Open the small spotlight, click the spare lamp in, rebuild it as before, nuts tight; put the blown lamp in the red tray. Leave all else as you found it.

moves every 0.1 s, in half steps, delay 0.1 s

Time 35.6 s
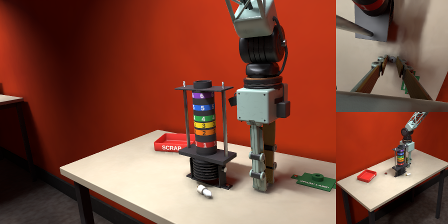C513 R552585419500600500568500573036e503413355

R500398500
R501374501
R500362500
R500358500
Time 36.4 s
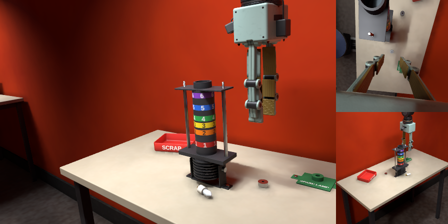C513 R552534419501600501568499573062e491382339

R452390521
R438420527
R440452525
R445476522
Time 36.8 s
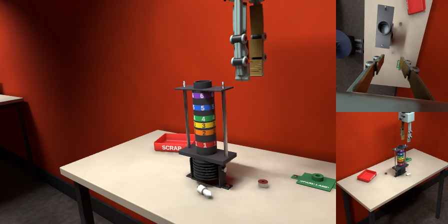C513 R542513423501600501568499573062e481373337

R449486521
R434494525
R416504533
R416514530
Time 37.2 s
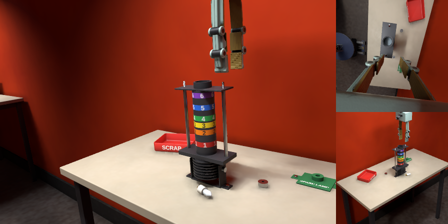C513 R530511428500600500568500573062e474371339

R434520522
R461526512
R482528507
R496532501
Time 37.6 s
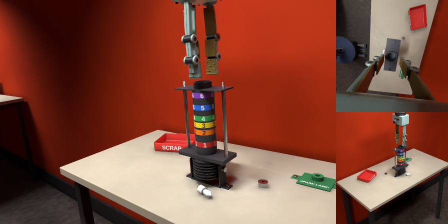C513 R518515432501600500568500573062e469372343

R500528500501500501460
R501518499501500501460
R500504500501500501460
R500500500500500500460
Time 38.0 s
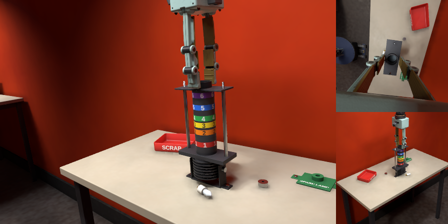C513 R518520432500600500568500573048e470373344

R500498500500500500490
R500500500500500500490
R500498500500500500490
hold
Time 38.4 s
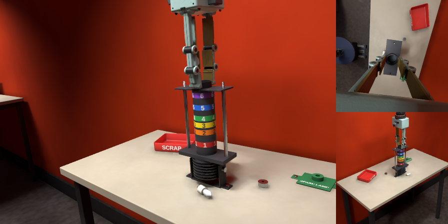C513 R518520432500600500568500573047e470373344

hold
R500500500
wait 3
R500486500
R500472500
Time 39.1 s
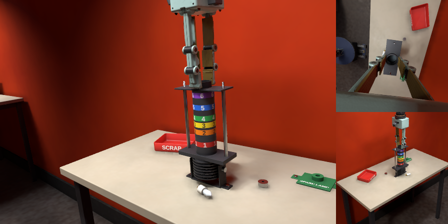C513 R517520432500600500568500573047e470373343

R496454499
R490452496
R480462492
R469480489
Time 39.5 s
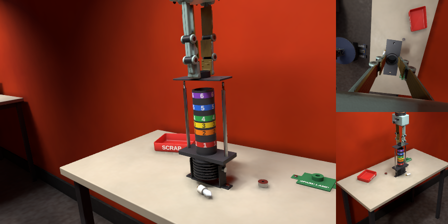C513 R516511432500600500568500573047e467369340

R445496485
R422506483
R405530489
R401554499
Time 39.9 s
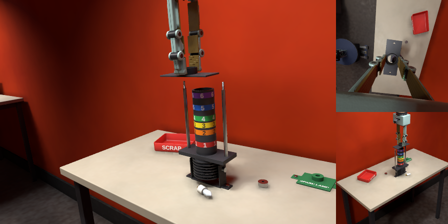C513 R504511429501600501568499573047e459364338

R411586517
R426604528
R438618532
R447622529
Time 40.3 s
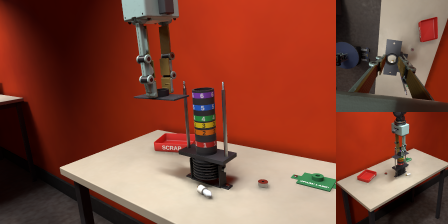C513 R486529432501600499568500573047e453372349

R455626526
R464628523
R475632517
R483632512
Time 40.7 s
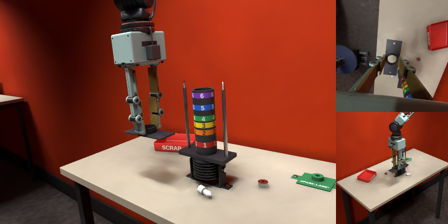C513 R477555437500600498568501573047e453387363

R490622507
R496604504
R501576501
R503554500
